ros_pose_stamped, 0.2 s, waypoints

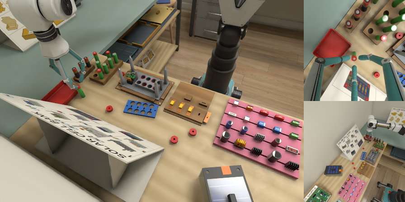R 655 -463 907, 0 0 -100, -18 98 0, 29, tips 0 -21 199, 18 10 199, -18 10 199. Base. Camera 939 54 1409, -52 -32 -79, -45 89 -7
pose: {position: {x: 0.6548, y: -0.4631, z: 0.9070}, orientation: {x: 0.088, y: -0.996, z: -0.002, w: 0.000}}
gripper: {position: 0.0286}
thumb: {thumb_x: 0.0000, thumb_y: -0.0209, thumb_z: 0.1992}
index: {index_x: 0.0180, index_y: 0.0104, index_z: 0.1993}
middle: {middle_x: -0.0176, middle_y: 0.0103, middle_z: 0.1993}
base: {forward: 0.0000, left: 0.0000, turn_left: 0.000}

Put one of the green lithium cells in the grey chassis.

pose: {position: {x: 0.6553, y: -0.4630, z: 0.8848}, orientation: {x: 0.088, y: -0.996, z: -0.002, w: 0.001}}
gripper: {position: 0.0285}
thumb: {thumb_x: 0.0000, thumb_y: -0.0208, thumb_z: 0.1992}
index: {index_x: 0.0176, index_y: 0.0105, index_z: 0.1993}
middle: {middle_x: -0.0177, middle_y: 0.0103, middle_z: 0.1993}
base: {forward: 0.0000, left: -0.0001, turn_left: 0.000}
